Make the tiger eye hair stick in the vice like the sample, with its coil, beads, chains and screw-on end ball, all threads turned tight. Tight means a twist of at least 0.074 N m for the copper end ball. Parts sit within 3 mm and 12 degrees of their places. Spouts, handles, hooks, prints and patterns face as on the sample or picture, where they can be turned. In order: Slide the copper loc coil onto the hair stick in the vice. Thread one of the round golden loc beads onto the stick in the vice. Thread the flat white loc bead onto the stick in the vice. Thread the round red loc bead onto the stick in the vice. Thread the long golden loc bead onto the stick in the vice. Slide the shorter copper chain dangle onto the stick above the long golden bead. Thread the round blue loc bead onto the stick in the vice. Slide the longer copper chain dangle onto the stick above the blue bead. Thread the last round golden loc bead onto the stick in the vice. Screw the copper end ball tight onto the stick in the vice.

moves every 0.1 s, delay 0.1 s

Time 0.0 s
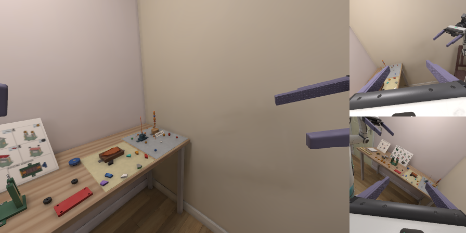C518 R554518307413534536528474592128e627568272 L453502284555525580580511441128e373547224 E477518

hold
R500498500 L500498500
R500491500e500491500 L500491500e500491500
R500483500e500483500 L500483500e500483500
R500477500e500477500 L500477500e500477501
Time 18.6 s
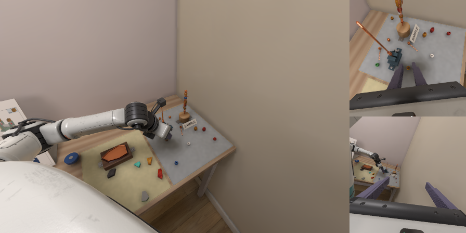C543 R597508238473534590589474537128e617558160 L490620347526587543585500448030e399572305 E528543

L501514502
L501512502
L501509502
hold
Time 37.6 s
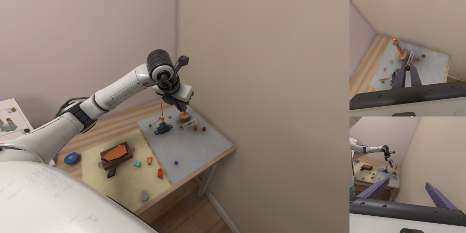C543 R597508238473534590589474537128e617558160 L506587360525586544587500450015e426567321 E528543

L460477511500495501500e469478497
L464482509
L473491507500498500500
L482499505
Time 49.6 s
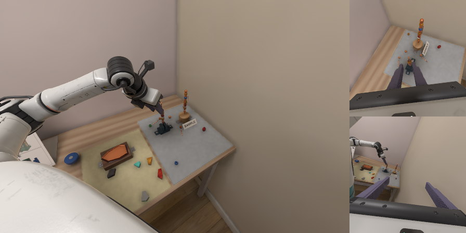C543 R597508238473534590589474537128e617558160 L480591359524586546589500454031e395556309 E528543

L486522534503510498500
L497527537504512497500
L504532535505514497500
L508534532506514496500
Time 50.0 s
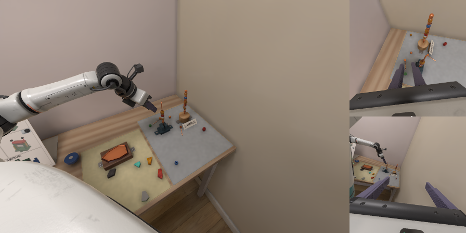C543 R597508238473534590589474537128e617558160 L473599372533583545581499441027e387552302 E528543

L510534526505513496500
L510533520504511497500
L508527512503508498500
L506518506502505498500
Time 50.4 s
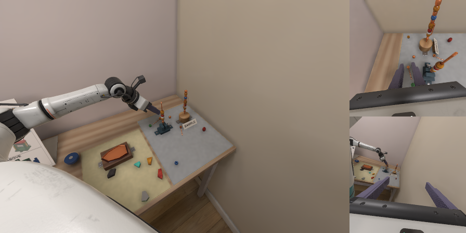C543 R597508238473534590589474537128e617558160 L477614383546578542568500426027e391559303 E528543

L503509502
hold
hold
hold
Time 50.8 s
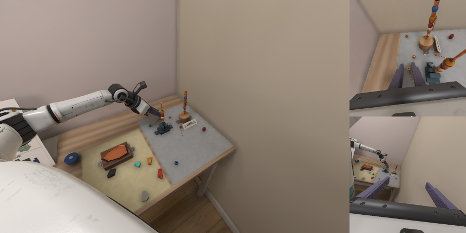C543 R597508238473534590589474537128e617558160 L478619385550576542564500423027e392562304 E528543

L501505501
L503511502
L504515502
L503514502
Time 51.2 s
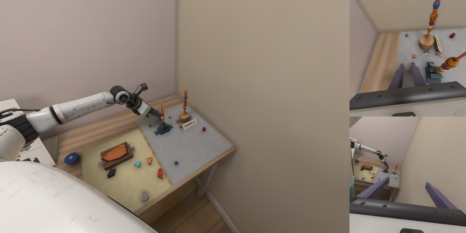C543 R597508238473534590589474537128e617558160 L479622385550576541564500423027e393563304 E528543

L502511502
L502508502
L501505501
hold
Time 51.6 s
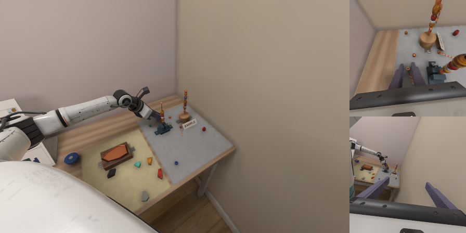C543 R597508238473534590589474537128e617558160 L480626386549576542564500424027e395566304 E528543

hold
L500499500500500500482
hold
hold
L500500500
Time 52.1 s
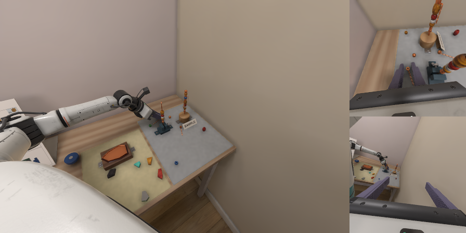C543 R597508238473534590589474537128e617558160 L480626386549576542564500424021e395566304 E528543

hold
hold
L500500500500500500497
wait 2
L499491499500499500500
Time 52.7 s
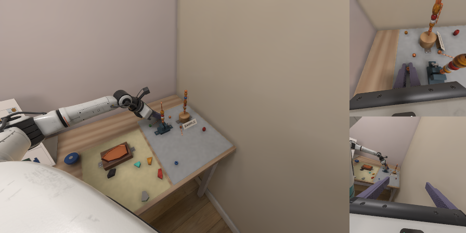C543 R597508238473534590589474537128e617558160 L480626386549576542564500424011e395566304 E528543

L498480497500498500500
L496469495500496500500
L496461492500494500500
L496456488499492500500
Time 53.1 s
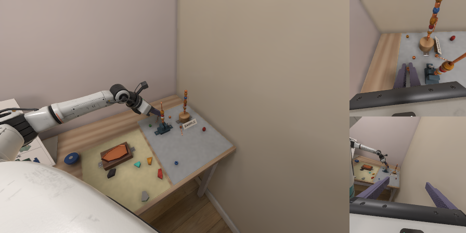C543 R597508238473534590589474537128e617558160 L479616384547576544568500427011e393563304 E528543

L497454485499491500500
L499454483500492500500
L501455482500492500500
L505456480499493500500
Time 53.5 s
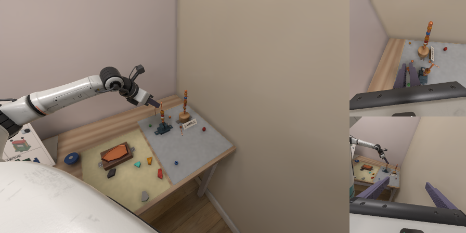C543 R597508238473534590589474537128e617558160 L478596378541576550577500436011e388555303 E528543

L509458480499495500500
L514464481500496500500
L517474483500497500500
L516488486
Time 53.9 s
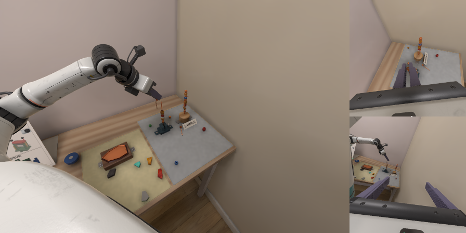C543 R597508238473534590589474537128e617558160 L483579369537576553582500442011e391553306 E528543

L512500489
L506503494500500500500
hold
hold
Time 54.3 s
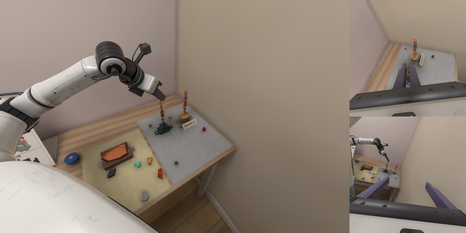C543 R597508238473534590589474537128e617558160 L487578365537576553582500443011e395555309 E528543

hold
hold
hold
hold
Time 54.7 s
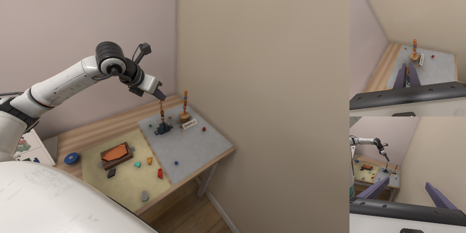C543 R597508238473534590589474537128e617558160 L487578365537577553582500443011e395555309 E528543

hold
hold
hold
hold
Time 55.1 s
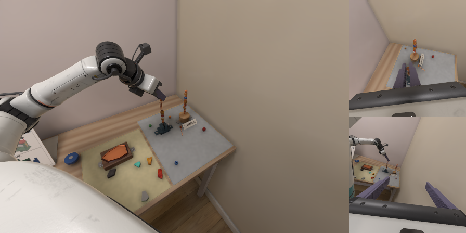C543 R597508238473534590589474537128e617558160 L487578365537577553582500443011e395555309 E528543

L500502499
L500504499
L500505500
L500505500
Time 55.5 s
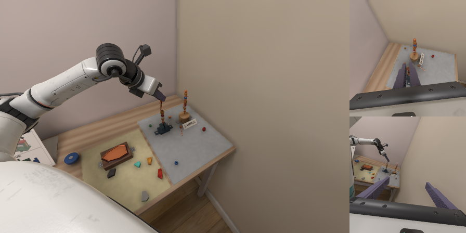C543 R597508238473534590589474537128e617558160 L487579365537576553582500443011e395555309 E528543

L500506500
L500505500
hold
hold
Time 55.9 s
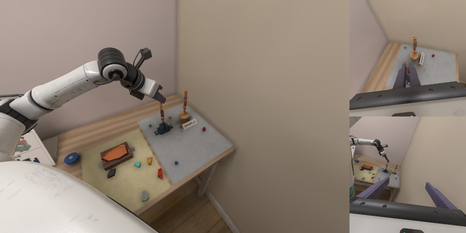C543 R597508238473534590589474537128e617558160 L487581365537577553582500443011e394556309 E528543

hold
L500507500
L500514500
L499519499
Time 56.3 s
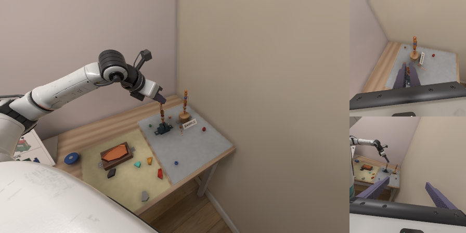C543 R597508238473534590589474537128e617558160 L487583365537577553582500443011e394556308 E528543

L499520500
L500518500
L500513500500500500514
L500506500
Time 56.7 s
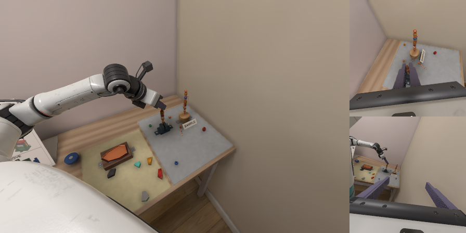C543 R597508238473534590589474537128e617558160 L487591365537576553582500443011e392557306 E528543

hold
hold
hold
hold
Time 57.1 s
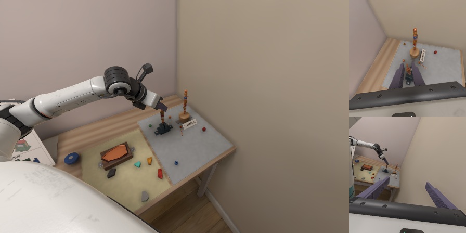C543 R597508238473534590589474537128e617558160 L486592365537576553582500443025e392558306 E528543

L495501491499500501506
L490502481498500501500
L488505469497500502500
L491509460496501503500
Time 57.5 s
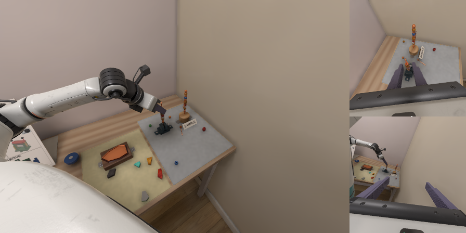C543 R597508238473534590589474537128e617558160 L484593360536578551582500443031e390556304 E528543

L500515455494502505500
L509520453492502505500e512513508
L518522455492501506500e526525518
L523523458492501506500
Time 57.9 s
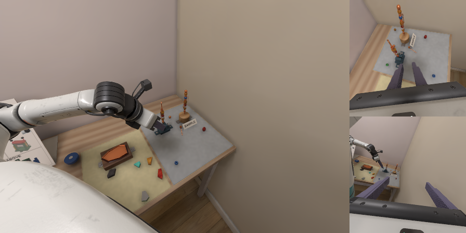C543 R597508238473534590589474537128e617558160 L485600340532584543581500441031e389555303 E528543

L526524461492502506500
L527525463493502505500
L526526467494501504500
L523525473495501503500
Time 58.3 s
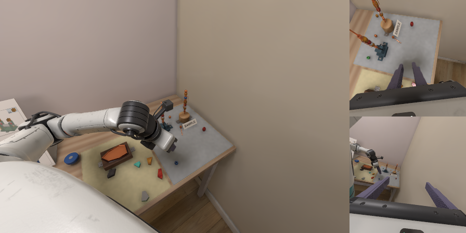C543 R597508238473534590589474537128e617558160 L496610323525591533580500439031e406570311 E528543

L516522483497501502500
L508517491
L503510496499500500500
hold
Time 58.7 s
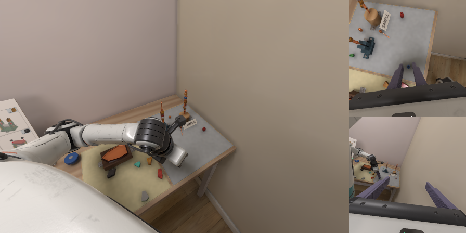C543 R597508238473534590589474537128e617558160 L502619316523593530579500439031e416578311 E528543

hold
hold
L501505501
L501511502
L501514502
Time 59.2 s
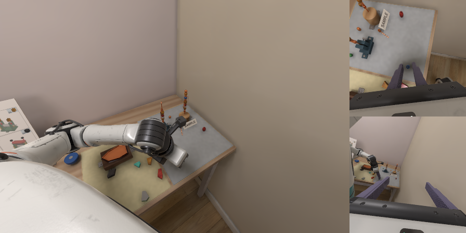C543 R597508238473534590589474537128e617558160 L502620316523593529579500439031e416579311 E528543

L501514503
L501512502
L501509501
L500505500
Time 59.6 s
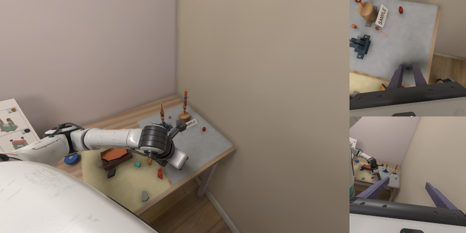C543 R597508238473534590589474537128e617558160 L503626317523593529579500439031e415580309 E528543

hold
hold
L500500500500500500480
hold
hold
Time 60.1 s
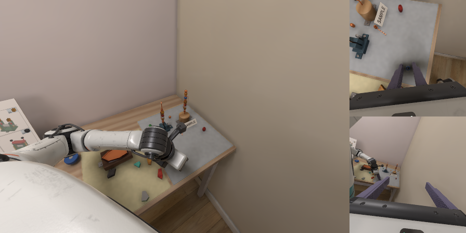C543 R597508238473534590589474537128e617558160 L503627317523593529579500439031e415581309 E528543

hold
hold
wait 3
L499490502
L498479505500499500500
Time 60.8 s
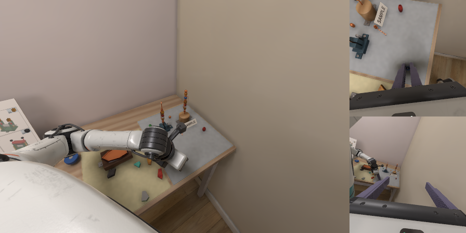C543 R597508238473534590589474537128e617558160 L503627317523593529579500439015e415581309 E528543

L495471512500498501500
L492465521500497501500
L490461527500496500500
L489461531500495500500
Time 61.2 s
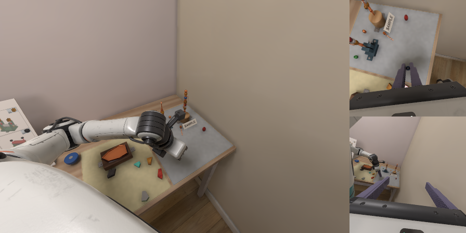C543 R597508238473534590589474537128e617558160 L501615323522593530581500441015e415576313 E528543

L488463534500494500500
L489464535500494500500e494470512
L488464536501495500500e494470510
L487465536501495500500e496470508
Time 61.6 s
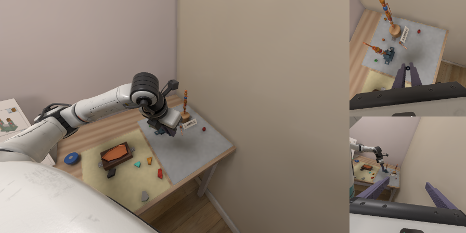C543 R597508238473534590589474537128e617558160 L496598337520593531585500448015e413565317 E528543

L487467537500495500500e496471507
L487468538500495500500
L487473536501496500500
L489480533
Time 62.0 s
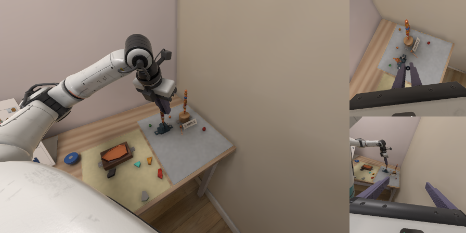C543 R597508238473534590589474537128e617558160 L490583353517593533589500454015e412553321 E528543

L491490526501498500500
L494499518
L497502509
hold
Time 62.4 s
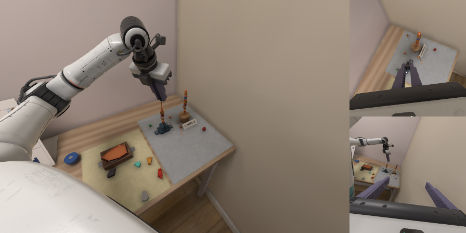C543 R597508238473534590589474537128e617558160 L486578365516593534590500457015e412551321 E528543

hold
hold
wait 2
L500501500
L500502500
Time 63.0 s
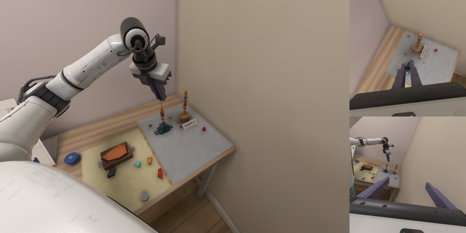C543 R597508238473534590589474537128e617558160 L486579365516593534590500457015e412551321 E528543

L500503500
L500504499
L500505500
L500505500
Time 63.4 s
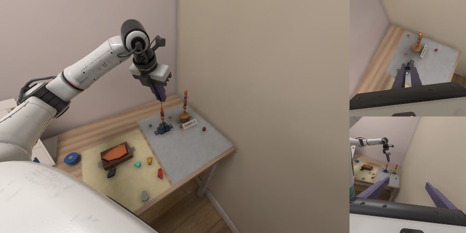C543 R597508238473534590589474537128e617558160 L486580365516593534590500457015e411551321 E528543

L500505500
L500503500
hold
hold
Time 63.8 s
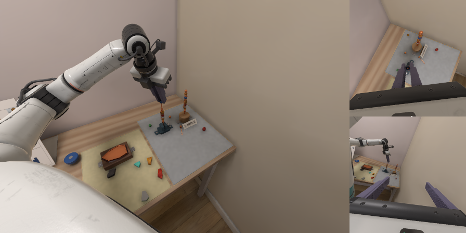C543 R597508238473534590589474537128e617558160 L486582365516593534590500457015e411552320 E528543

L500506500
L500511500
L500515500
L500516500
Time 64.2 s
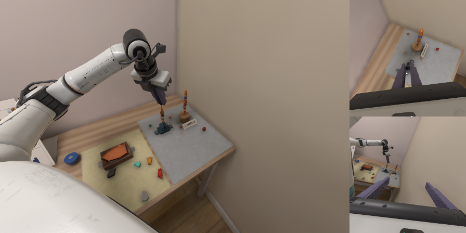C543 R597508238473534590589474537128e617558160 L486585365516593534590500457015e410553320 E528543

L500514500
L500510500500500500513
hold
hold
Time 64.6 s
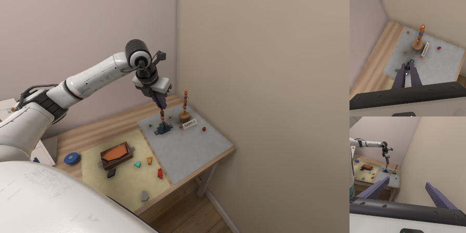C543 R597508238473534590589474537128e617558160 L486590365516593534590500457015e409555319 E528543

L500500500
hold
hold
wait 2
L505498508499503501500
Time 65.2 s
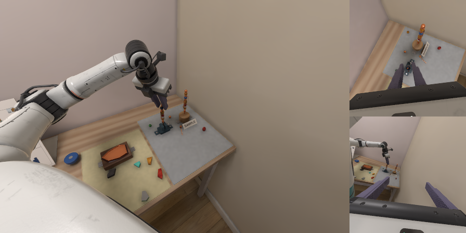C543 R597508238473534590589474537128e617558160 L486590365516593534590500457028e409555319 E528543

L511498515497507502500
L517504514496511502500
L520511510495513503500
L519517505494515504500
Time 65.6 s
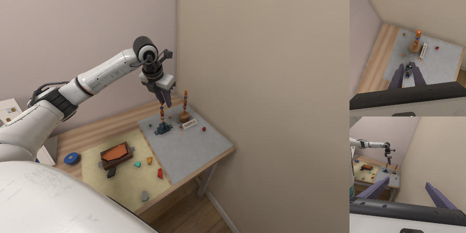C543 R597508238473534590589474537128e617558160 L491591370517595527584500446028e415555322 E528543

L517519500494517505500
L514519498495517505500
L512519497496517505500
L512519496496517505500
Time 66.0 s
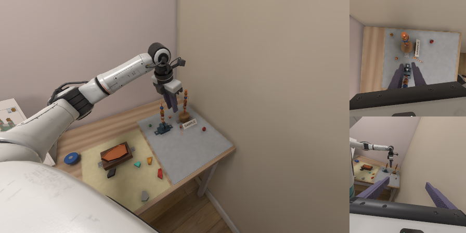C543 R597508238473534590589474537128e617558160 L499600370515598514568500427028e425556325 E528543

L512520496495516506500
L511521497496516507500
L510521497497516506500
L509522497497516506500
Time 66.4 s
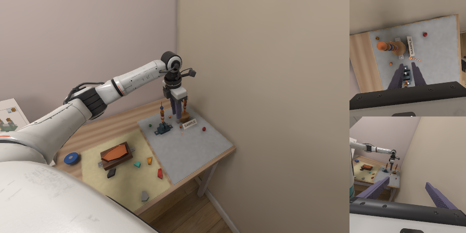C543 R597508238473534590589474537128e617558160 L504609369508600504547500412028e435557326 E528543

L507524498498514506500
L505522499499511504500
L503518499499507503500
L501510499
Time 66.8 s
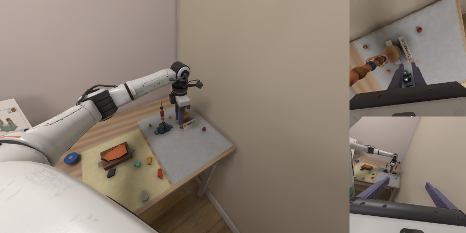C543 R597508238473534590589474537128e617558160 L506618368501600500530500405028e443559326 E528543

L501503500500501500500
hold
hold
L500505500
